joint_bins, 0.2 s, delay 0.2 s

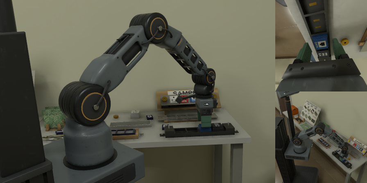R joints 5 46 86 0 47 40, 585 -43 55, 1 0 -100, 70 71 1, 64. Torso joints 490. Base. Camera -324 -649 458, 65 72 -24, 73 -68 -6

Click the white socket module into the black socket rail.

108 110 159 134 83 146 173 128 128 128 128
